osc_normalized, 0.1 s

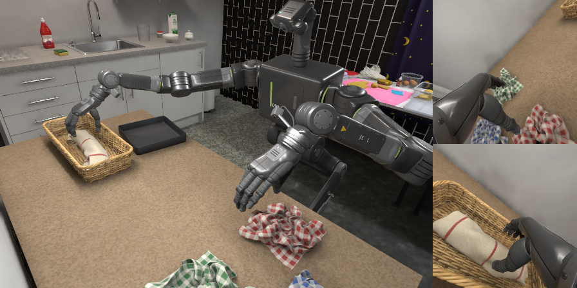R 733 -457 92, 12 0 -99, 99 1 12, 74, tips 15 2 124, 21 91 125, 4 92 125, -13 92 121, -27 92 108. L 578 275 171, 8 -2 -100, -97 23 -8, 96, tips 15 12 123, 21 -101 126, 4 -106 125, -12 -107 122, -28 -105 102. Base. Camera 1006 583 603, -59 -64 -50, -75 66 4

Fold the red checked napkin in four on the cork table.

[-0.004, 0.005, 0.087, 0.000, 0.000, 0.000, -0.55, 0.000, 0.000, 0.000, 0.000, 0.000, 0.000, 0.000, 0.000, 0.000, 0.000, 0.000, 0.000, 0.000, 0.000, 0.000, 0.000, 0.000, 0.000, 0.000, 0.000, 0.000, -1.00, 0.000, 0.000, 0.000, 0.000, 0.000, 0.000, 0.000, 0.000, 0.000, 0.000, 0.000, 0.000, 0.000, 0.000, 0.000, 0.000, 0.000, 0.000]
